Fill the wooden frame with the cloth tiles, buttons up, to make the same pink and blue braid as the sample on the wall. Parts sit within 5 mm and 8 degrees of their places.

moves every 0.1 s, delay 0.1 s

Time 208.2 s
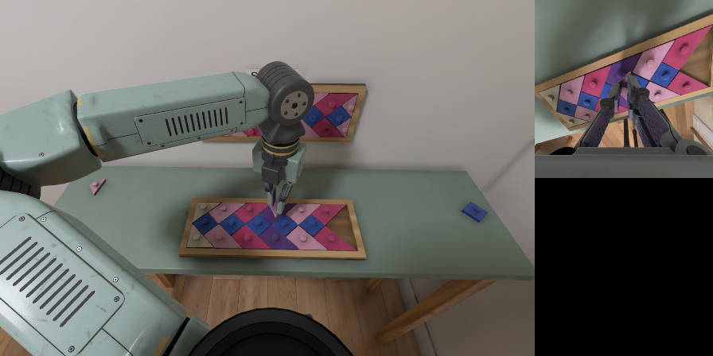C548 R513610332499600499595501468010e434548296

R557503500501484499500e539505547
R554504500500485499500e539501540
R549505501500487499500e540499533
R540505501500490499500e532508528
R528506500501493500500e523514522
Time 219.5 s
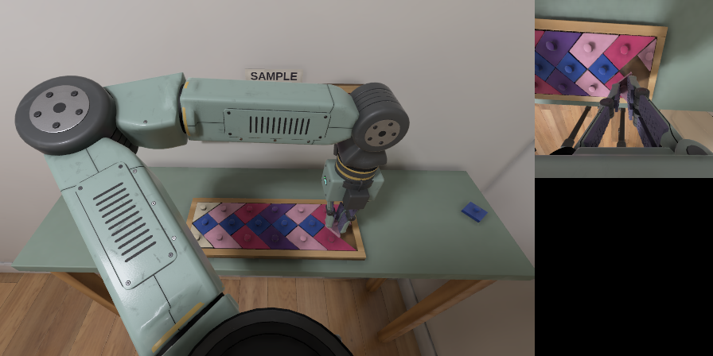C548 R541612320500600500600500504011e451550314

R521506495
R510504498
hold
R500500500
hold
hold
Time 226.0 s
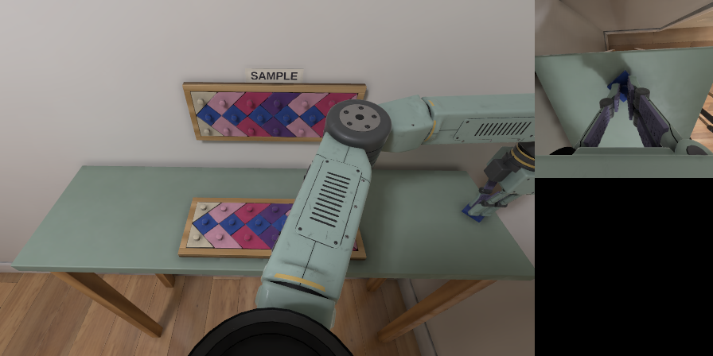C548 R626622338500600500493500400011e536566330

R500496500
R500489500
R495483499500503500500
R486478498500507500500
R472479497500513500500
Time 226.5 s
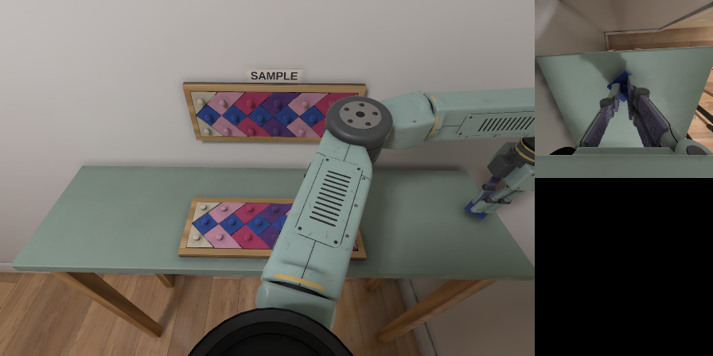C548 R625617338500600500491500400011e534563330

R458481495500519500500
R449487493499523500500
R445491492499526501500e447501510
R445495493499528501500e449504507
R445497493499528501500e449505504
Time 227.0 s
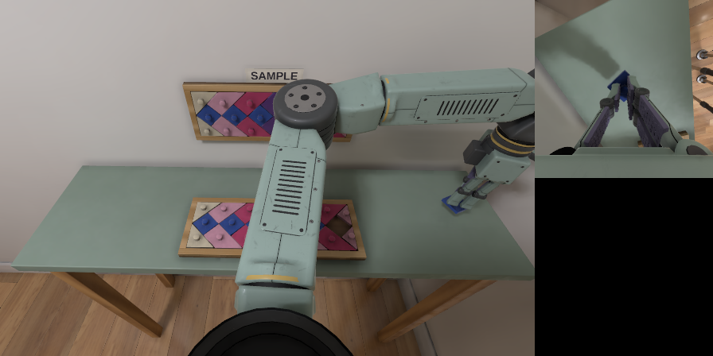C548 R602609334501600501455501411010e509561335

R444498492499529501500e447508502
R444499492499528501500
R445501493500528501500e447500493
R445502493500528501500e447494488
R444503492499528501500e445498485
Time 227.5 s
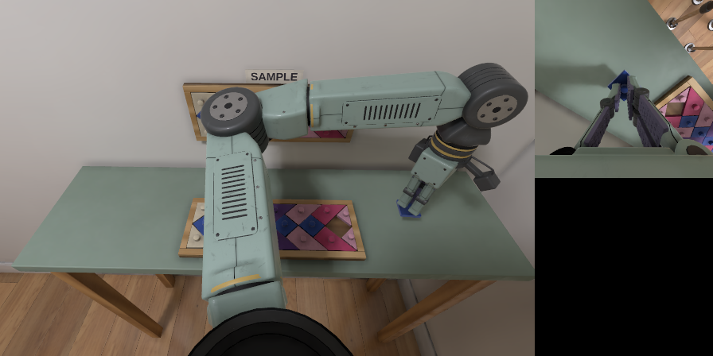C548 R573609330501600501418501443010e481562332

R445504492499528501500e447505483
R448506493499526501500e450500479
R453506494499523501500e453498477
R462507495499518501500
R475509496500513500500
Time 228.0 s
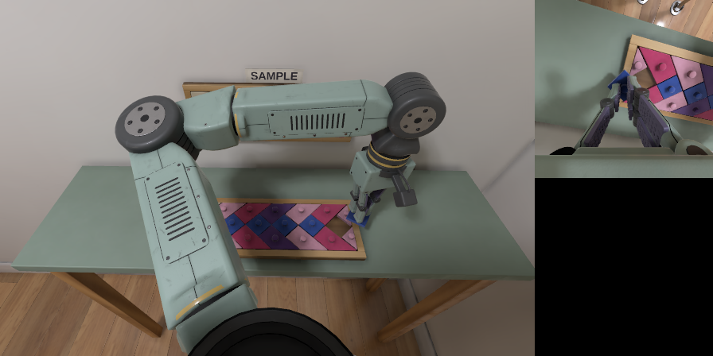C548 R547611327500600500401500485010e456563322

R486508498500507501500
R494504499500503501500
hold
hold
R500507500500502500500
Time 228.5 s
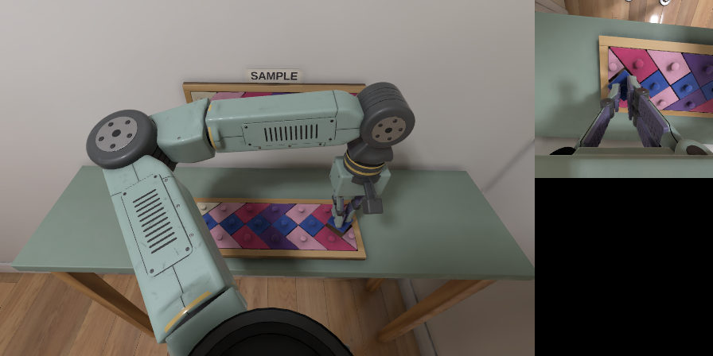C548 R542614326500600500400500494010e453565320

R500513500500504500500
R501513500
R501509501
R500505500
R500503500
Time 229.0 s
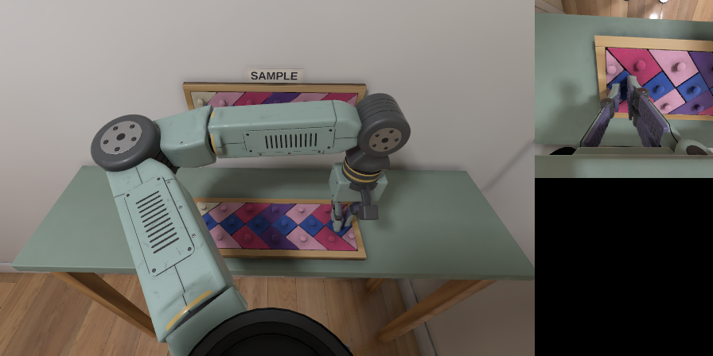C548 R542619326500600500400500498010e453568321

R500502500500501500500
hold
hold
hold
R500500500500500500515
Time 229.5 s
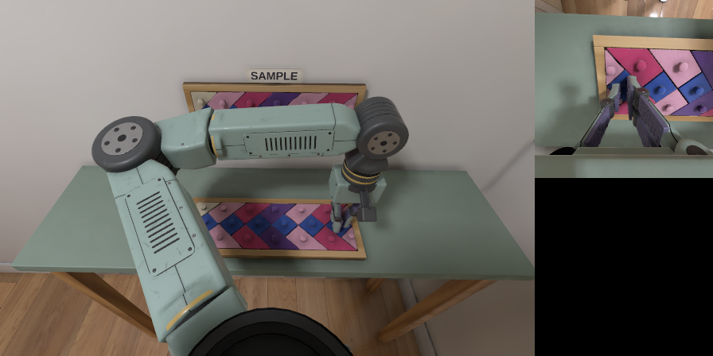C548 R542619326500600500400500499010e453568321

hold
hold
hold
hold
hold
R500496500
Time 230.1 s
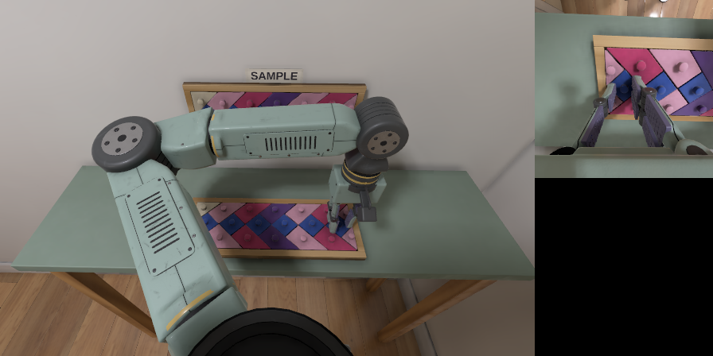C548 R542619326500600500400500499025e453568321

R500489500
R499479500
R498470501
R493460502e496472491
R488452502e491462484
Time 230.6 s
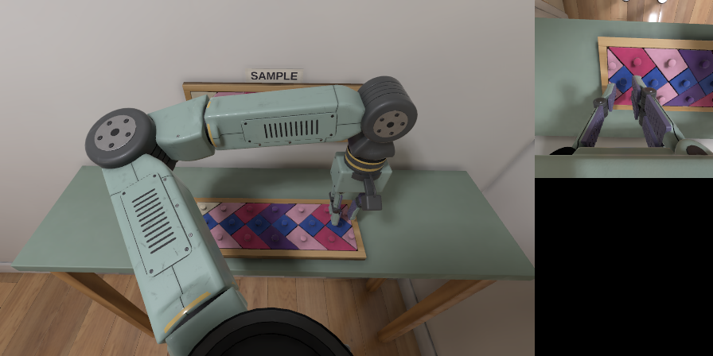C548 R541607326500600500400500499025e452561319

R486449502e490466483
R486453502e493476486
R489463502
R493472502
R497483501
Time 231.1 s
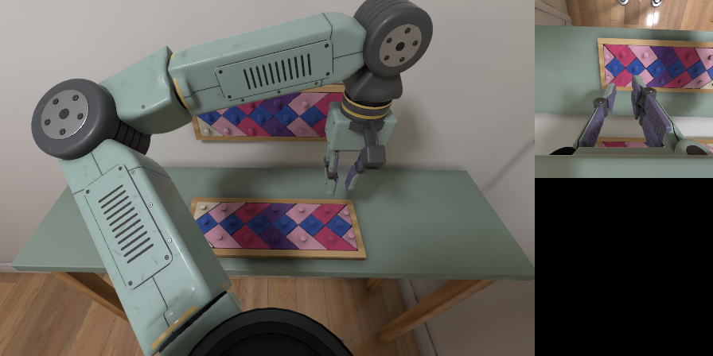C548 R535585327500600500400500499025e449549313

hold
hold
R500500500
hold
hold
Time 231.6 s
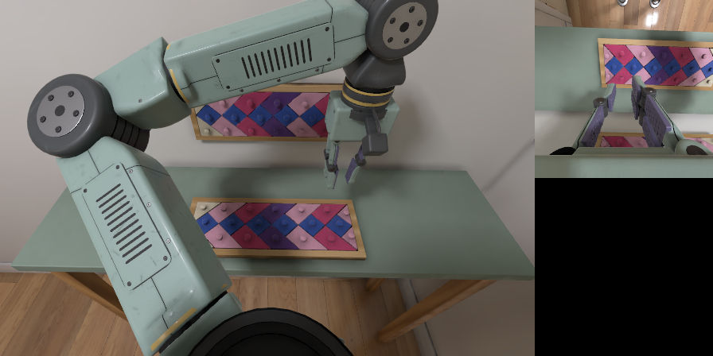C548 R535584327500600500400500499025e449548313

hold
hold
hold
hold
hold
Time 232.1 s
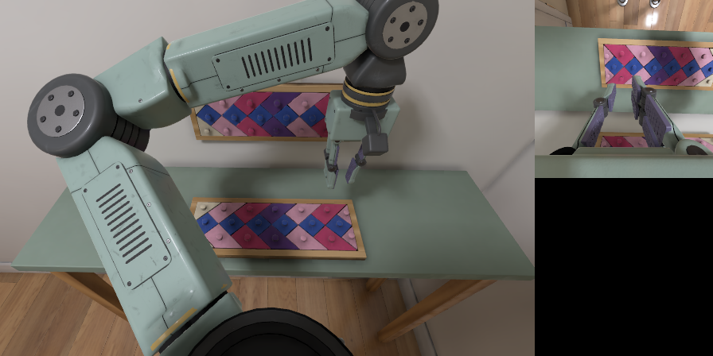C548 R535584327500600500400500499025e449548313

done
